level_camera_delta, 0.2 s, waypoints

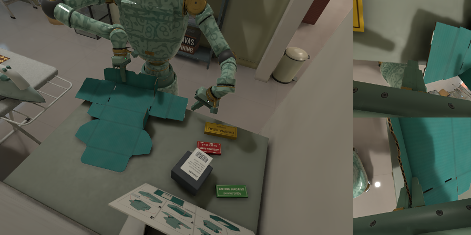R -225 663 754, 7 93 -36, -21 -34 -92, 2. L 131 699 609, -51 85 13, -83 -53 17, 0. Base. Camera 1532, 5 79 61, 100 -6 0

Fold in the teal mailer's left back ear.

R500499500500500500498 L485526503500500500500 B500500500
